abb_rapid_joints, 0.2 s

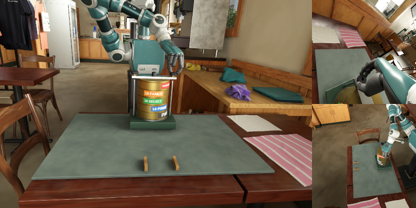R joints 146 25 -122 122 99 -44 64, 432 53 262, 0 -1 -100, 87 50 -1, 22, tips 21 27 124, 25 63 125, 6 65 125, -10 43 56, -22 41 51. Torso joints 564. Base. Camera 1266 -282 412, -90 28 -33, 28 96 6
MoveAbsJ [146.4,24.7,-121.9,121.9,98.5,-44.1,64.0], vmax, fine, tool0;
g_MoveTo 21.8;
Set_thumb [20.9,26.9,124.1];
Set_index [24.7,62.8,125.3];
Set_middle [6.1,64.7,125.4];
Set_ring [-10.0,43.1,55.8];
Set_little [-21.7,41.4,51.2];
Set_torso [564.3];
Set_base [0.0,0.0,0.0];

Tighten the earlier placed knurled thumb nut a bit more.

MoveAbsJ [148.1,21.8,-122.0,121.7,97.6,-48.9,75.2], vmax, fine, tool0;
g_MoveTo 7.0;
Set_thumb [20.9,55.9,113.1];
Set_index [20.8,44.9,118.3];
Set_middle [5.2,47.7,117.4];
Set_ring [-10.1,43.5,55.6];
Set_little [-21.2,41.4,51.2];
